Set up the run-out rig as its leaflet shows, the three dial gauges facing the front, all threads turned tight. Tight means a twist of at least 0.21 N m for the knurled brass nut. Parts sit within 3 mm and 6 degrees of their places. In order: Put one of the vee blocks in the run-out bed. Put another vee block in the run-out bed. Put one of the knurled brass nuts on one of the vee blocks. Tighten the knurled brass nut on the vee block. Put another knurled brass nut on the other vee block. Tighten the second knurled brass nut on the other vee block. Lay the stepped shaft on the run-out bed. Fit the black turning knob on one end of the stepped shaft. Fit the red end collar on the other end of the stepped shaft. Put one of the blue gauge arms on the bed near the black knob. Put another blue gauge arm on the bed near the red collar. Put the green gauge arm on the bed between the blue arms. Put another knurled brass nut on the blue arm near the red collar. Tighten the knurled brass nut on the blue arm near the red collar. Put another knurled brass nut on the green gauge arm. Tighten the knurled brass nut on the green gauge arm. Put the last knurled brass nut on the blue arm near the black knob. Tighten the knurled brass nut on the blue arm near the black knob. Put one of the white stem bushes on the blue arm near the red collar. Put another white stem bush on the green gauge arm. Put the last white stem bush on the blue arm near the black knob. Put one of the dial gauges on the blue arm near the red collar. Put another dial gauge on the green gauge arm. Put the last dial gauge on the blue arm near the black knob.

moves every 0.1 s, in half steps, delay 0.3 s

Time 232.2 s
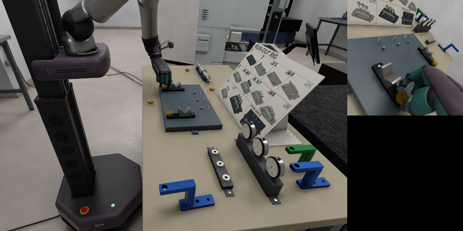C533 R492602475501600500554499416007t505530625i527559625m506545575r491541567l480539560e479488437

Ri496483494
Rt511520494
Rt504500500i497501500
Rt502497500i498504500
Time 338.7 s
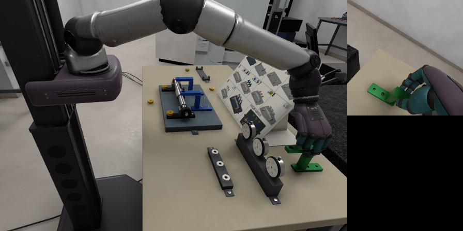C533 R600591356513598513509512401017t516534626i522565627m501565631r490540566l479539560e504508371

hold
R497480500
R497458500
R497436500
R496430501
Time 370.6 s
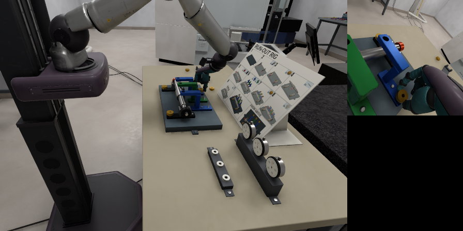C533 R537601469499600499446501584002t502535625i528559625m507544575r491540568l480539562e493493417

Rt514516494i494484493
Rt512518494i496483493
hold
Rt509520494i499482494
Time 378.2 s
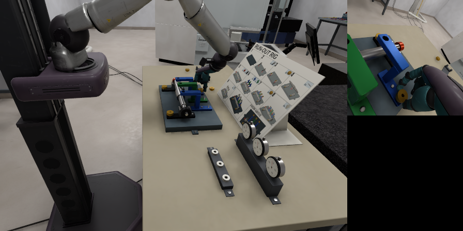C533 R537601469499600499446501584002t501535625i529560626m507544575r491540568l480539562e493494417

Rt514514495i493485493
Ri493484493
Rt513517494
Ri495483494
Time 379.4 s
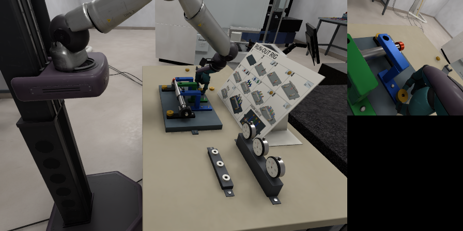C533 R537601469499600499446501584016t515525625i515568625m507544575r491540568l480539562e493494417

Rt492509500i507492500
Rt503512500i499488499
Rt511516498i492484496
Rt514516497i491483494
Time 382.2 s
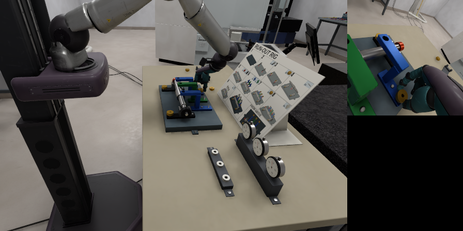C533 R537601469499600499446501584002t502535625i528560626m507544575r491540568l480539562e493494417

Rt513516494i494484493
Rt513517494i495483493
Ri496483494
hold
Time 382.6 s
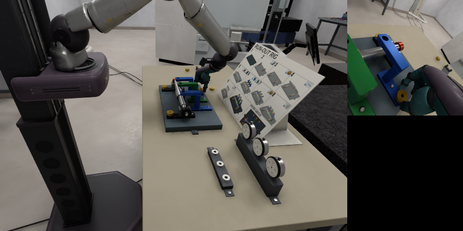C533 R537601469499600499446501584008t507530625i524563626m507544575r491540568l480539562e493494417

Rt502499500i497501500
Rt500496500i499504500
Rt499495500i500505500
Rt496497500i504503500
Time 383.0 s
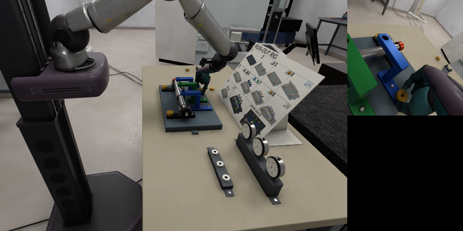C533 R537601469499600499446501584011t515528625i516564625m507544575r491540568l480539562e493494417

Rt490501500i510500500
Rt485505500i514495500
Rt486508499i513493499
Rt494509499i506491499
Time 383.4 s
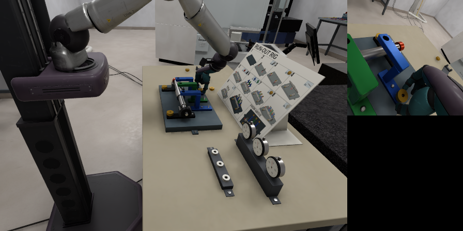C533 R537601469499600499446501584018t513524625i517569626m507544575r491540568l480539562e493494417

Rt505513499i497488497
Rt512517498i491483495
Rt516511499
Ri493486496
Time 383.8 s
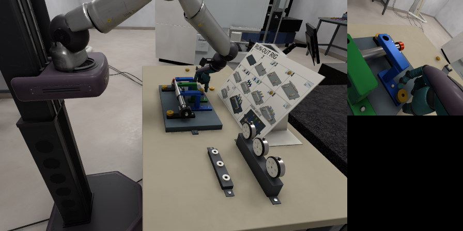C533 R537601469499600499446501584008t498531625i532562625m507544575r491540568l480539562e493494417

hold
Rt514512497i493485494
Rt513514496i492485493
Rt513515495
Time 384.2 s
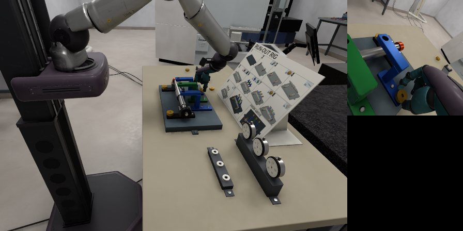C533 R537601469499600499446501584005t505533625i528561626m507544575r491540568l480539562e493494417

Rt513517494i494484493
Ri496483493
Rt510519494
Rt503500500i496500500
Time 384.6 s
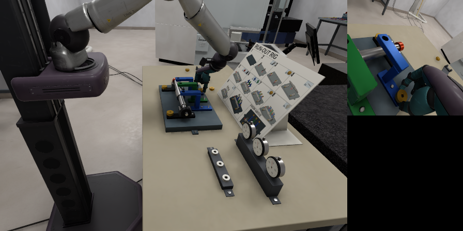C533 R537601469499600499446501584009t509530625i523563626m507544575r491540568l480539562e493494417

Rt501497499i498503500
Rt500495499i498505500
Rt499497499i502503499
Rt492499500i507501500
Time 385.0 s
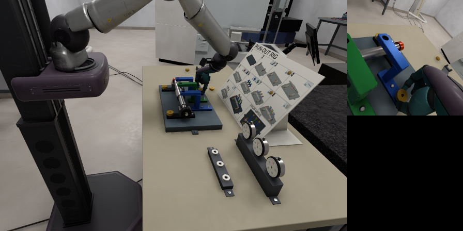C533 R537601469499600499446501584013t515527625i516566626m507544575r491540568l480539562e493494417

Rt487503500i513497500
Rt485507500i514493500
Rt490508500i509492500
Rt500511500i500489499
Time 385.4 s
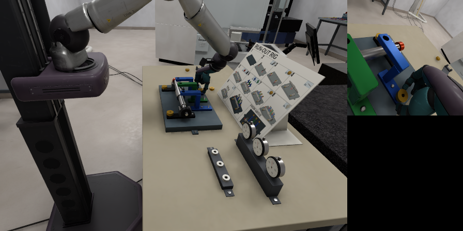C533 R537601469499600499446501584018t513524624i518569625m507544575r491540568l480539562e493494417

Rt510516499i493485496
Rt514517498i491482494
Rt515511499i493486495
Rt515510498
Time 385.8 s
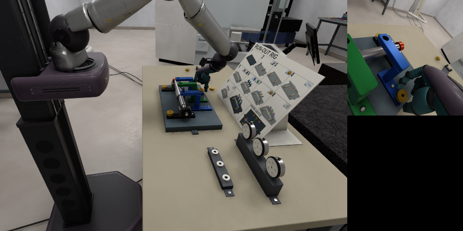C533 R537601469499600499446501584006t499532625i531561625m507544575r491540568l480539562e493494417

Ri493486494
Rt514512496i492485493
Rt514514496i492485493
Rt514516495
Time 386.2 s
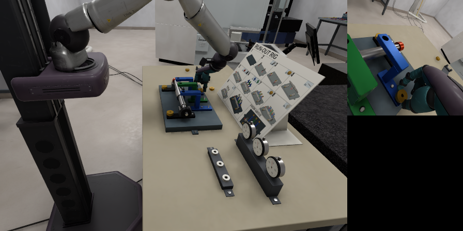C533 R537601469499600499446501584004t503534625i528560626m507544575r491540568l480539562e493494417

Rt513517494i495483493
Rt512518494
Rt511519494
Rt503498500i499502500
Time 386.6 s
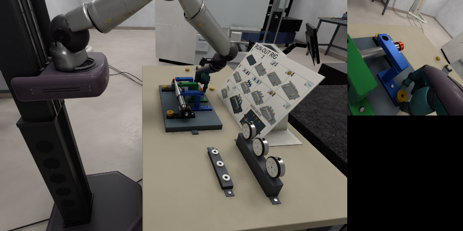C533 R537601469499600499446501584009t509530625i521564626m507544575r491540568l480539562e493494417

Rt501495500i499505500
R494500500i501505500
Rt495497500i505502500
Rt489501500i511498500
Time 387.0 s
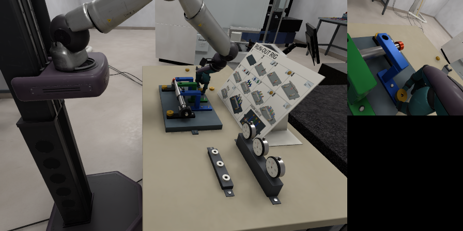C533 R537601469500600499446501584012t515528625i515565625m507544575r491540568l480539562e493494417

Rt485506500i514494500
Rt487508500i512493500
Rt496510499i504491499
Rt507514499i496487497
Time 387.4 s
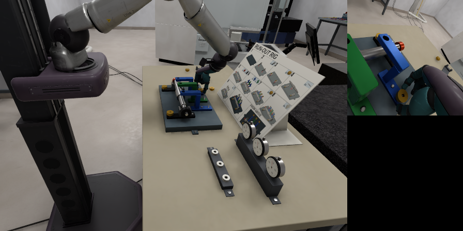C533 R537601469499600499446501584018t510524625i520569626m507544575r491540568l480539562e493494417

Rt513518497i491483494
Rt515511499i492486495
hold
Rt515511498
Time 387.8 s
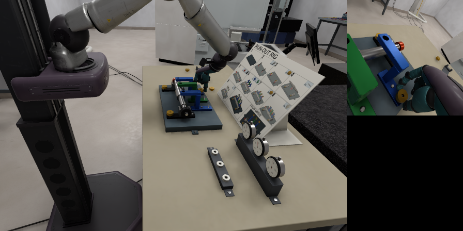C533 R537602469499600499446501584002t501535625i530559625m507544575r491540568l480539562e493494417

Rt514512497i493486494
Rt514514495i492485493
Rt514515495
Rt514517494i494484493
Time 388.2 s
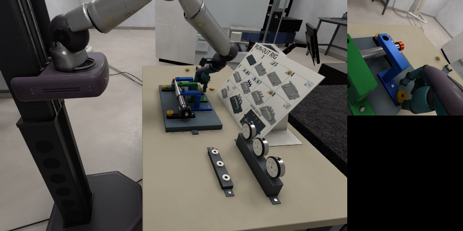C533 R537601469499600499446501584005t504533625i528560626m507544575r491540568l480539562e493494417

Ri496483494
Rt511519494
Rt503500500i497501500
Rt501497500i499504500
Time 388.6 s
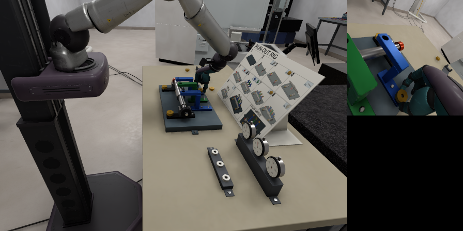C533 R537602469499600499446501584011t511528625i519564625m507544575r491540568l480539562e493494417

Rt500495500i500505500
Rt497497499i503503499
Rt492500500i509500500
Rt486504500i513496500
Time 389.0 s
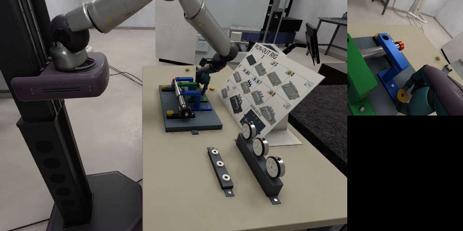C533 R537602469499600499446501584015t514526625i515567625m507544575r491540568l480539562e493494417

Rt486508500i514493500
Rt492509499i507492499
Rt503513499i499489498
Rt511516498i492484496
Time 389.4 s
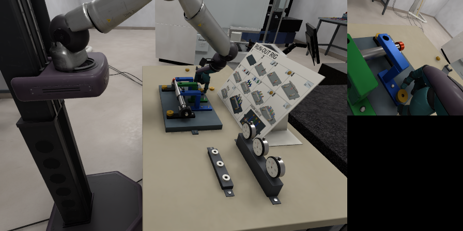C533 R537602469499600499446501584016t507525625i524568625m507544575r491540568l480539562e493494417

Rt513516498i491483495
Rt515510499i493487496
Rt515510498
Rt515512497i493487494
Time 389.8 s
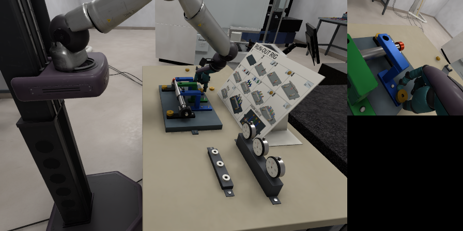C533 R537602469499600499446501584002t501535625i529559625m507544575r491540568l480539562e493494417

Rt514513496i493486493
Rt514515495i493485493
Rt514517494i495484493
Ri496483494
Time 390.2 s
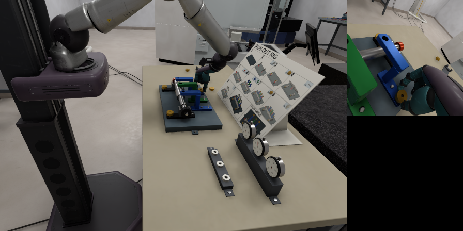C533 R537601469499600499446501584007t505531625i525561626m507544575r491540568l480539562e493494417

R497500500i497483494
Rt509520494
Rt501498500i498502500
Rt500495499i500505500
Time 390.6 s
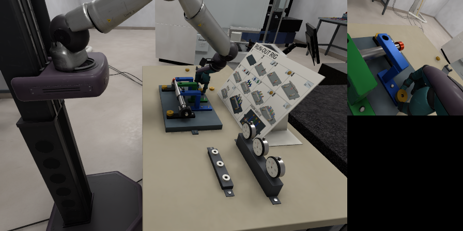C533 R537602469500600499446501584011t512528625i519564625m507544575r491540568l480539562e493494417

Rt498495500i501505500
Rt494498500i507502500
Rt488502500i512498500
Rt485507500i514494500
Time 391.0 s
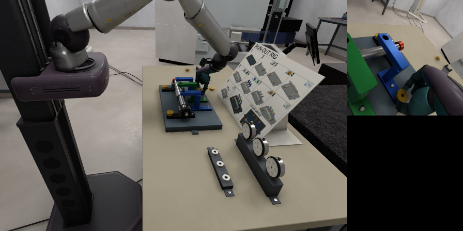C533 R537602469499600499446501584014t515526625i515567626m507544575r491540568l480539562e493494417

Rt489509500i510492500
Rt498511500i502490499
Rt509515498i495486496
Rt513517497i491483494
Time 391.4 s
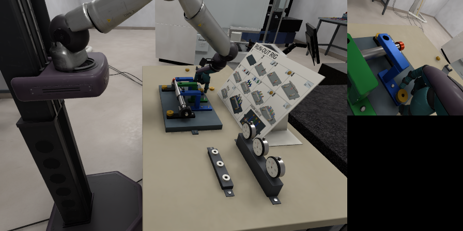C533 R537602469499600499446501584013t501527625i529565626m507544575r491540568l480539562e493494417

Rt515510498i492486495
hold
Rt515511498
Rt514513497i494486494
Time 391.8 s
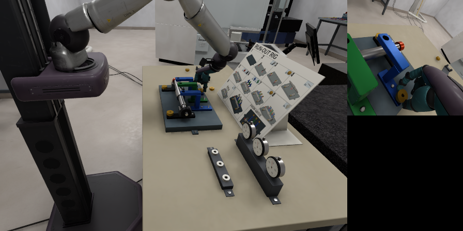C533 R537602469499600499446501584002t501535625i529559625m507544575r491540568l480539562e493494417

Rt514514495i493485493
Rt514515495i493485493
Rt513517494i494484493
Rt512519494i496483494
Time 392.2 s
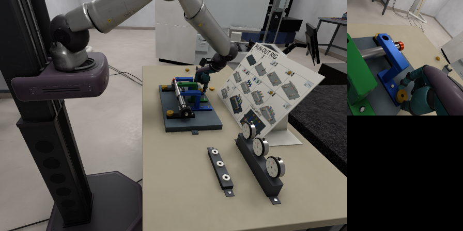C533 R537602469499600499446501584006t505532625i527561626m507544575r491540568l480539562e493494417

hold
Rt503499500i497501500
Rt501496500i499504500
Rt500495499i500505499
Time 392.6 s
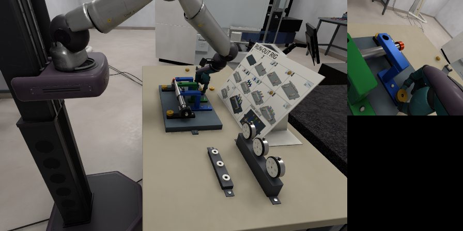C533 R537602469500600499446501584011t514528625i517564625m507544575r491540568l480539562e493494417

Rt496497499i504503499
Rt490500500i510499500
Rt485505500i514495500
Rt486508500i513492500
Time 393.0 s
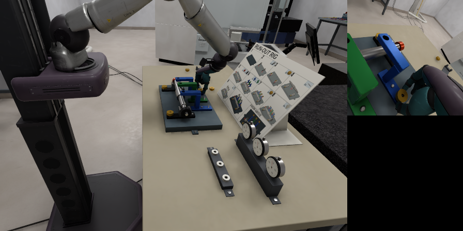C533 R537602469499600499446501584016t515525625i515568625m507544575r491540568l480539562e493494417

Rt494510500i505491500
Rt505513499i497488498
Rt513517498i491484495
Rt516511499
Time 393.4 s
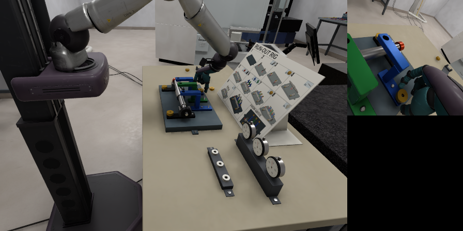C533 R537602469499600499446501584010t499529625i531563625m507544575r491540568l480539562e493494417

hold
Rt514510498i493487495
Rt514512497i493486494
Rt514514496i493485494
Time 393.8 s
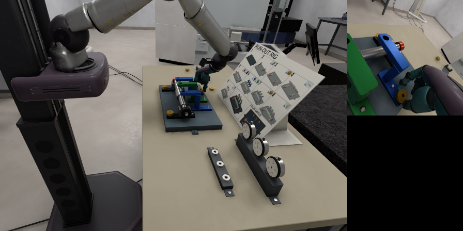C533 R537602469499600499446501584003t503534625i528560625m507544575r491540568l480539562e493494417

Rt514515495
Rt513517494i494484493
hold
Rt511519493i496483493
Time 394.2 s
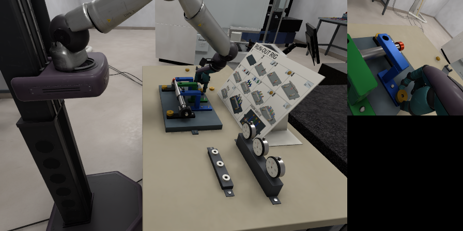C533 R537602469499600499446501584008t507531626i525562626m507544575r491540568l480539562e493494417

Rt503500500i496501500
Rt501498500i498503500
Rt500495500i500505500
R496500501t498497499i502503499
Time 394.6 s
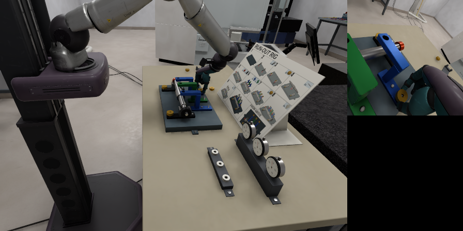C533 R537602469499600499446501584011t514528625i517564625m507544575r491540568l480539562e493494417

Rt493499500i508501500
Rt487503500i513497500
Rt485507500i514493500
Rt491509500i509492500
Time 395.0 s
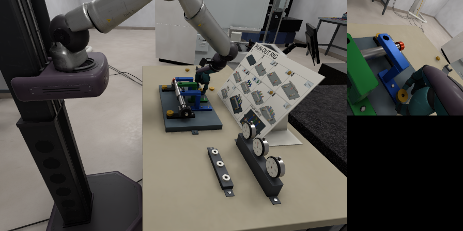C533 R537602469499600499446501584017t514524625i515569625m507544575r491540568l480539562e493494417

Rt501512499i501489498
Rt510516498i493485496
Rt514517497i491483494
Rt515510499i492487496
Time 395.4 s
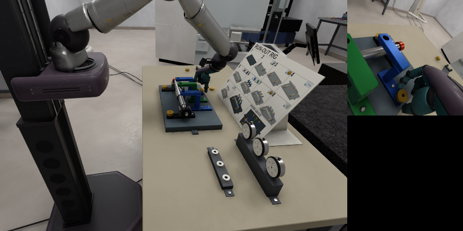C533 R537602469499600499446501584008t499530625i531562625m507544575r491540568l480539562e493494417

Ri493487495
Rt515511497i493487494
Rt514513496i493486494
Rt514515495i493485493
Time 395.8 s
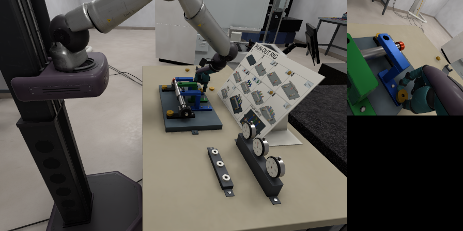C533 R537602469499600499446501584002t502535625i529559625m507544575r491540568l480539562e493494417

Rt513516494
Rt512518494i495484494
Rt511519494
hold
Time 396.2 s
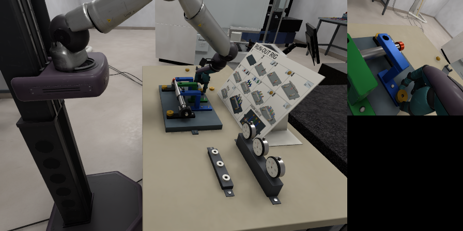C533 R537602469499600499446501584009t508530625i523562626m507544575r491540568l480539562e493494417

Rt502499500i498502500
Rt500496499i499505500
Rt499496499i500505500
Rt495498500i505503500
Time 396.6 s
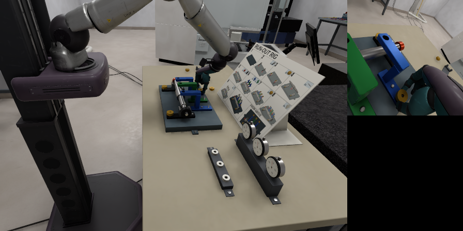C533 R537602469499600499446501584012t515528625i516564625m507544575r491540568l480539562e493494417

Rt489501500i511499500
Rt485506500i514494500
Rt487508500i512492500
Rt496510500i504491499
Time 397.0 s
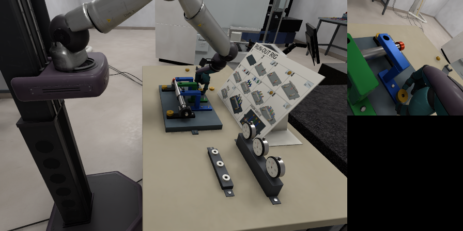C533 R537602469499600499446501584018t514524625i517569626m507544575r491540568l480539562e493494417

Rt507514499i496487497
Rt513517497i491483494
Rt515511499i492486495
hold
